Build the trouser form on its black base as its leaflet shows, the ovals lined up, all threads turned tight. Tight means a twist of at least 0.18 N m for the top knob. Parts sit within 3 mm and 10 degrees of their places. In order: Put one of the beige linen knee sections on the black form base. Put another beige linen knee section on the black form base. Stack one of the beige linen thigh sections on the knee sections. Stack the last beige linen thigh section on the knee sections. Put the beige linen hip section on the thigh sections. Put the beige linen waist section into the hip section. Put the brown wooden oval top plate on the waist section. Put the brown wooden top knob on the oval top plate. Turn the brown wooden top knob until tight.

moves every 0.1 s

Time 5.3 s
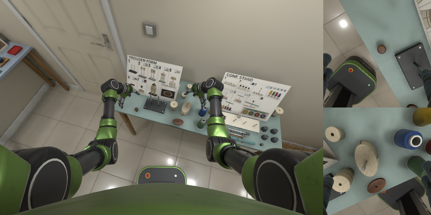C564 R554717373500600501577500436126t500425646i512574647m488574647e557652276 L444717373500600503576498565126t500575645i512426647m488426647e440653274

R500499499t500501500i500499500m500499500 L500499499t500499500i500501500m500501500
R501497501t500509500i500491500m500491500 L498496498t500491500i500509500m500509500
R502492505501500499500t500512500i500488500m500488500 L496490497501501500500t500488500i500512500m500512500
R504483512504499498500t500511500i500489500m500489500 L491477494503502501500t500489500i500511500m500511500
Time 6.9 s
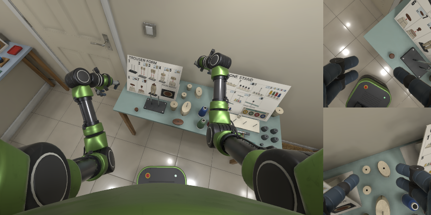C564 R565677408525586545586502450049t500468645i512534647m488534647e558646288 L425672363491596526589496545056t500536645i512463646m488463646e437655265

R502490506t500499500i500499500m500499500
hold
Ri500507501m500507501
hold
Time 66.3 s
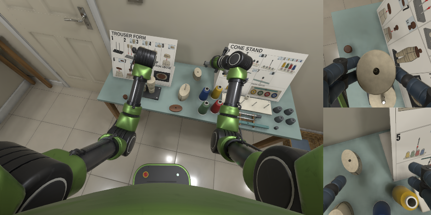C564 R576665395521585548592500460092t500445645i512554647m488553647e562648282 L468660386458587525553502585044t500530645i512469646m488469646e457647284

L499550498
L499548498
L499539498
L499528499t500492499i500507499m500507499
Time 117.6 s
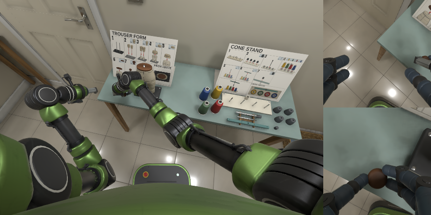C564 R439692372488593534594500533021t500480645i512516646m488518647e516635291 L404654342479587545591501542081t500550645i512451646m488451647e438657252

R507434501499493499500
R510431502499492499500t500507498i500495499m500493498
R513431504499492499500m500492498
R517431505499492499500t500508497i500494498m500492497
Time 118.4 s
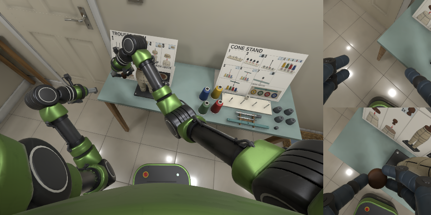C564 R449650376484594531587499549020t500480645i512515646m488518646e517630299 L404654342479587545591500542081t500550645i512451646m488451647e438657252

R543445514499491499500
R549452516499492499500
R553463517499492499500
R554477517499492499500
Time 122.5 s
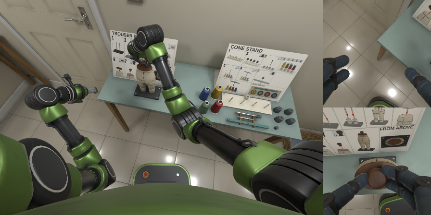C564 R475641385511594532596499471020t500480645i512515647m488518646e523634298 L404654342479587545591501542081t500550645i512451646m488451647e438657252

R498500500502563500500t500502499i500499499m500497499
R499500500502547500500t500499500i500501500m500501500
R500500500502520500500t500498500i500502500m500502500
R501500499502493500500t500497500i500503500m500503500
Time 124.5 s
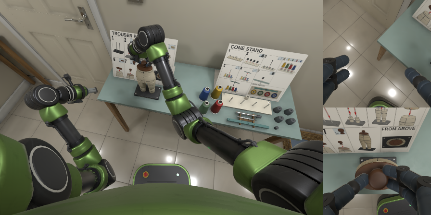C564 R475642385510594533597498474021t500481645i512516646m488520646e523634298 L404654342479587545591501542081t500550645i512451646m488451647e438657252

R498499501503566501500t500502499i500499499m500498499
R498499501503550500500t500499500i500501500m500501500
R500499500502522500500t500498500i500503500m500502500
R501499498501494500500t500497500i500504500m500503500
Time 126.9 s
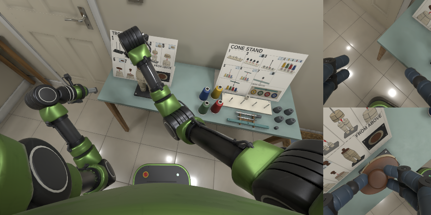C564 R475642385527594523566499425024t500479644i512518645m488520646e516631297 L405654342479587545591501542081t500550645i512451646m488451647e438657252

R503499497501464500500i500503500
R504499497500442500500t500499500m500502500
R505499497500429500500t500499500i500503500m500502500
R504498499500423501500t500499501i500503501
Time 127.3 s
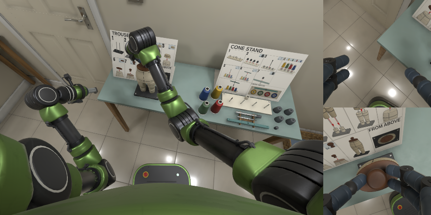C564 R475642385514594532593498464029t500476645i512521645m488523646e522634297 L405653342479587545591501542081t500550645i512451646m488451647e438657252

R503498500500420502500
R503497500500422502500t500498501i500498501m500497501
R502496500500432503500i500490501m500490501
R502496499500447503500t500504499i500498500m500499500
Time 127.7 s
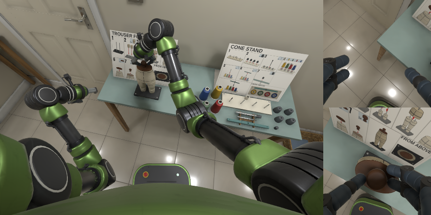C564 R475642385486594532589498545029t500475646i512521647m488521647e528630304 L404654342479587545591501542081t500550645i512451646m488451647e438657252

R502497499500466502500t500510498i500496499m500497499
Rt500513496i500495497m500495497
Rt500509497i500496498m500495498
Rt500508498i500495499m500493498
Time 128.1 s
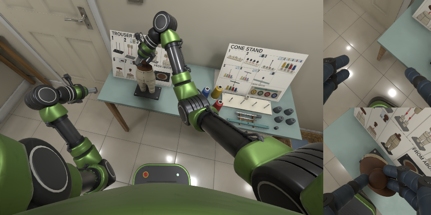C564 R475642384476593527573500569021t500481644i512517646m488520646e529627309 L404654342479587545591501542081t500550645i512451646m488451647e438657252

Ri500496499
hold
R501499499499502500500t500509497i500494498m500491497
R501499499500511500500t500512495i500492497m500489496
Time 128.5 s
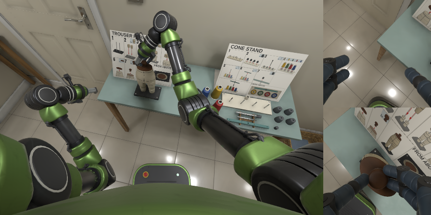C564 R475641385476593526573500568020t500481645i512517646m488520646e529626309 L404654342479587545591501542081t500550645i512451646m488451647e438657252

R500499498500524500500t500513495i500491497m500488496
R499500498500543500500
R498500497500560500500t500514495i500490497m500487496
R498500498500571500500t500516494i500489496m500485495
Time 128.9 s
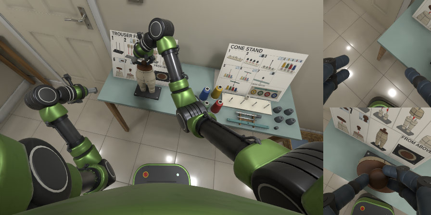C564 R475642385492594533596499527019t500482644i512516646m488519646e528631304 L404653342479587545591501542081t500550645i512451646m488451647e438657252

R498499498501577501500t500518493i500488496m500484495
R498499499502579501500t500519492i500487495m500483494
R498500500502577501500t500514495i500490497m500487496
R498499500503566500500t500505499i500497499m500496499
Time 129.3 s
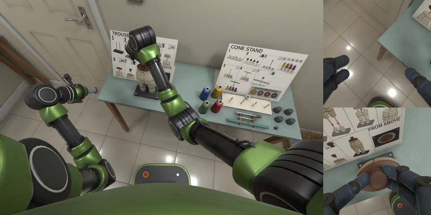C564 R475642385520594528584499446019t500482644i512516646m488519646e521633297 L404654342479587545591501542081t500550645i512451646m488451647e438657252

R499499500503550500500t500499500i500501500m500501500
R500499500502522500500t500498500i500502500m500502500
R501500499501494500500t500497500i500503500m500503500
R502499498501464500500t500497500i500504500m500503500
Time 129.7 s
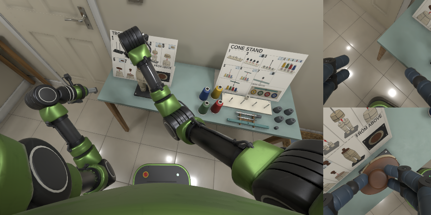C564 R475642385525594524570499429025t500478645i512519646m488522646e516631297 L405654342479587545591501542081t500550645i512451646m488451647e439657252

R504499497500442500500t500497500
R505499497500429500500i500504500
R504498498501423501500
R503498499501420502500
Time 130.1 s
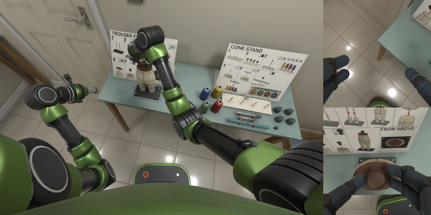C564 R475642385504594535600498495031t500476645i512523646m488524646e524634298 L404653342479587545591501542081t500550645i512451646m488451647e438657252

R503497500500421502500t500498501i500497501m500496500
R503497500500432502500i500493501m500492500
R502497500499449502500t500505499i500497499m500496499
R501497499499477502500t500503500i500497500m500498500
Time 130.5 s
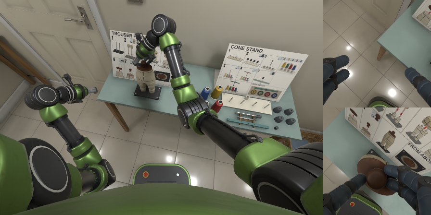C564 R475642385479593529580499561025t500477645i512518646m488519646e529629306 L404654342479587545591501542081t500550645i512451646m488451647e438657252

R500497498499506502500t500511500i500495500
R499498498500536501500t500498501i500496501m500501501
R498500497500558500500i500495500
R498500498500571500500t500507497i500495498m500492498
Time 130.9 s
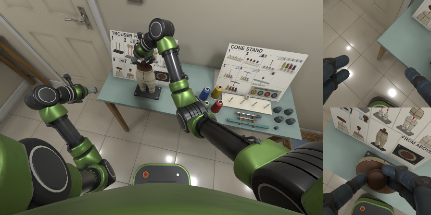C564 R475642385491594534596499527024t500477646i512515647m488521647e528631303 L404653342479587545591501542081t500550645i512451646m488451647e438657252

R498499498501574501500t500518493i500490495m500486495
R498498499502563501500t500523490i500487493m500483493
R498497499502548501500t500520491i500487494m500483493
R499497499502536501500t500520492m500482493
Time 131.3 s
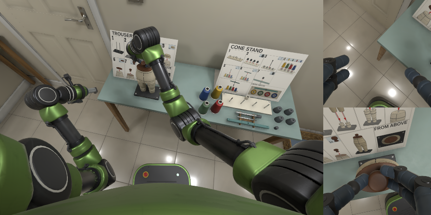C564 R475642385514594532593499462019t500481644i512513645m488520647e523634297 L404654342479587545591501542081t500550645i512451646m488451647e438657252

R499497499502530501500t500519493
R500497500502528500500t500513496i500492497m500486495
R499498500501527500500t500510497i500494498m500489497
R499498500501529500500t500504499i500498499m500496499
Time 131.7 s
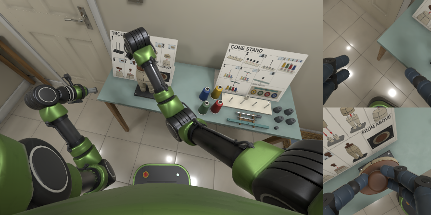C564 R475642385523594527576500436019t500480645i512513646m488520647e518633296 L404653342479587545591501542081t500550645i512451646m488451647e438657252

R499498499501528500500t500500499i500501500m500501500
R501498499501512500500t500498500i500502500m500502500
R501499498500490500500t500497500i500503500m500503500
R503499497500463500500t500496500i500504500m500503500
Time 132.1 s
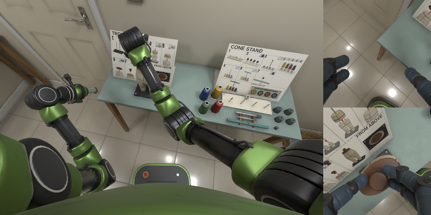C564 R475642385525593525571500429025t500478645i512516646m488523647e516631297 L405654342479587545591500542081t500550645i512451646m488451647e439657252

R504500497500442500500t500497500
R505500498500429500500t500500499i500502499
R504499499500423501500t500501500i500505500
R503498500500421501500t500499500i500505500
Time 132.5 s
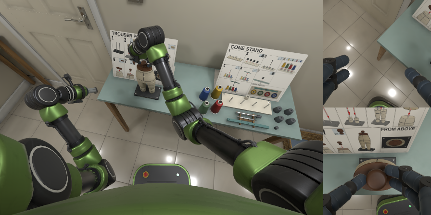C564 R475642385503594535600498496030t500476644i512520645m488525647e524634298 L404653342479587545591501542081t500550645i512451646m488451647e438657252

R503497500500422502500t500497501i500498501m500494499
R503497500500433503500i500492501m500488499
R502497499500449503500t500502500i500500501m500497499
R502497498500477502500t500511498i500496498m500494498
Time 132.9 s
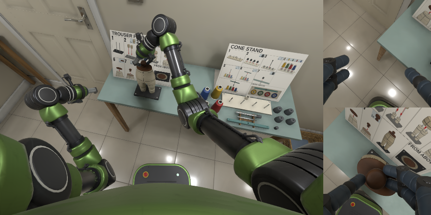C564 R475642385479593529580499560026t500476645i512518647m488519646e529629306 L404654342479587545591501542081t500550645i512451646m488451647e438657252

R500498498499506501500t500518494i500492496m500490496
R499499498499536500500t500517494i500489496m500488496
R498499498500558500500t500511496i500494498m500490496
R498499498500571500500t500512496i500493497m500488495
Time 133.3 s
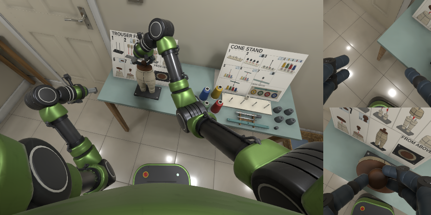C564 R475642385492594534596499527020t500481644i512516645m488519646e528631303 L404653342479587545591501542081t500550645i512451646m488451647e438657252

R498499498501577501500t500514495i500491497m500486495
R498499499502579501500t500516494i500490496m500485495
R497499500502576501500t500512495i500492497m500489496
R498498500503559501500t500504499i500497499m500496499
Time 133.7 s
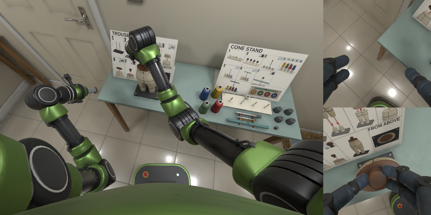C564 R475642385520594528584498446019t500481644i512516645m488518645e521633297 L404654342479587545591501542081t500550645i512451646m488451647e438657252

R499498500503539501500t500499500i500501500m500501500
R500498500502523500500t500498500i500502500m500502500
R501499500501516500500t500497500i500503500m500503500
R500499499501513500500
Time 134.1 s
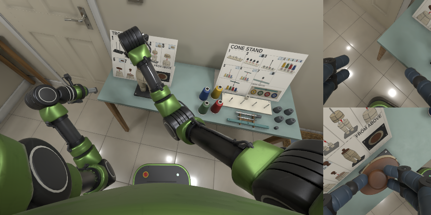C564 R475642385527594523565500424025t500478644i512518645m488521646e516631297 L404653342479587545591501542081t500550645i512451646m488451647e438657252

R500499499501510500500i500502500
R500499499501497500500i500504500m500502500
R502499498500481500500t500499501i500504501
R504500498500459499500t500498501i500504501m500502500
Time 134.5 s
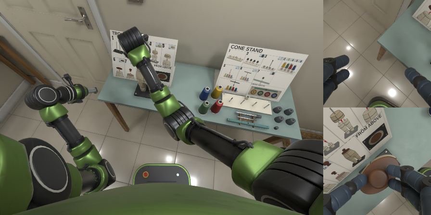C564 R475642385526593525570500428029t500476644i512522646m488523646e516631297 L405654342479587545591500542081t500550645i512451646m488451647e439657252

R505499497500441500500t500498501i500503501m500502501
R505499498500429500500t500498501
R504498498500423501500
R503498499500420501500
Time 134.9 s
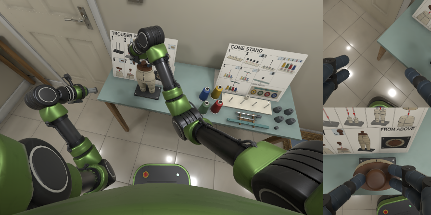C564 R475642385504594535600498495034t500474646i512524646m488525647e524634298 L404653342479587545591501542081t500550645i512451646m488451647e438657252

R502498500500421502500t500504500i500497500m500496500
R502497500500432503500t500512500i500489501m500488500
R502497500499447503500t500506499i500497500m500496499
R502497499499467502500t500511495i500492497m500492497
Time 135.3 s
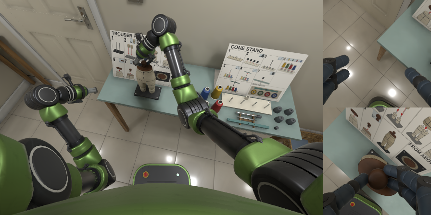C564 R475642385479593529579499561023t500480646i512518647m488521647e529629306 L404654342479587545591501542081t500550645i512451646m488451647e438657252

Rt500517492i500489495m500486494
Rt500517492i500488495m500485494
R501498498500497500500t500518493i500487496m500482494
hold
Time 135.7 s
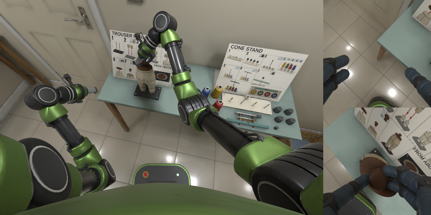C564 R475642384475593526572500569019t500482644i512516645m488520646e529626309 L404654342479587545591501542081t500550645i512451646m488451647e438657252

R501498499
Rt500515494i500490496m500484495
R501499499500502500500t500511496i500493497m500487496
R501499499500511500500
R500499498500524500500
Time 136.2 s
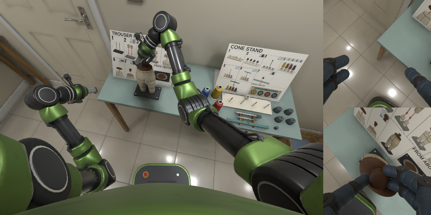C564 R475642385476593527574500567020t500482644i512517645m488520646e529627308 L404654342479587545591501542081t500550645i512451646m488451647e438657252

R499499498500543500500
R499499497500557500500t500513495i500492497
R499499497501555501500t500515494i500490496m500485494
R499498498501545502500t500517493i500488496m500483494
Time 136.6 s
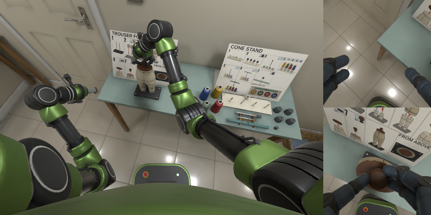C564 R475642385494594534598499522020t500482644i512516645m488520646e527633301 L404653342479587545591501542081t500550645i512451646m488451647e438657252

R499498499501535502500t500515494i500490496m500484494
R500498499501530501500t500513495i500492497m500486495
R500499499501527500500t500512496i500493498m500487496
R500499499501527500500i500492497m500486495
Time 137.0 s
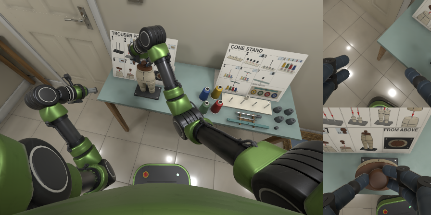C564 R475642385505594535599500485020t500482644i512516645m488520646e524634298 L404654342479587545591501542081t500550645i512451646m488451647e438657252

R499499499501526500500i500493498m500487496
R499498499501526500500t500513495i500492497m500486495
R500498499501526500500
R502499499500494500500
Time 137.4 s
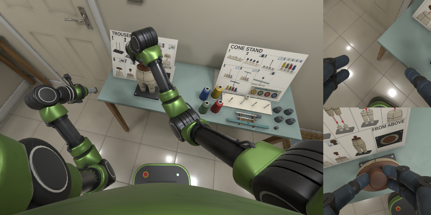C564 R475642385515593532590500457020t500481644i512516645m488519646e521634296 L404654342479587545591501542081t500550645i512451646m488451647e438657252

hold
hold
hold
hold
